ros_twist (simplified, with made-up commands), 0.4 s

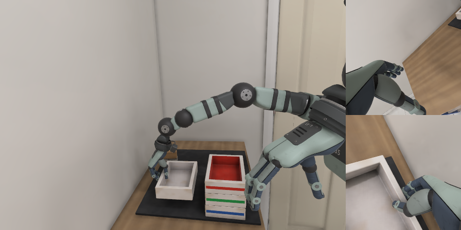R 667 -189 84, -34 -3 -94, 94 8 -34, 10, tips 14 29 104, 17 52 105, 3 50 105, -11 45 101. L 433 297 330, 0 0 -100, -100 0 0, 81, tips 13 10 103, 18 -89 104, 3 -89 105, -11 -90 102. Base. Camera 579 604 547, 4 -96 -26, -100 -3 -7

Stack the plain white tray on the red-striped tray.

right_twist: {linear: {x: -0.022, y: 0.006, z: 0.210}, angular: {x: 0.01, y: 0.00, z: -0.04}}
right_gripper: {position: 0.000}
right_thumb: {thumb_x: 0.000, thumb_y: 0.000, thumb_z: 0.000}
right_index: {index_x: 0.000, index_y: 0.000, index_z: 0.000}
right_middle: {middle_x: 0.000, middle_y: 0.000, middle_z: 0.000}
right_ring: {ring_x: 0.000, ring_y: 0.000, ring_z: 0.000}
left_twist: {linear: {x: 0.000, y: 0.000, z: 0.000}, angular: {x: 0.00, y: 0.00, z: 0.00}}
left_gripper: {position: 0.081}
left_thumb: {thumb_x: 0.000, thumb_y: 0.000, thumb_z: 0.000}
left_index: {index_x: 0.000, index_y: 0.000, index_z: 0.000}
left_middle: {middle_x: 0.000, middle_y: 0.000, middle_z: 0.000}
left_ring: {ring_x: 0.000, ring_y: 0.000, ring_z: 0.000}
cmd_vel: {linear: {x: 0.000, y: 0.000}, angular: {z: 0.000}}
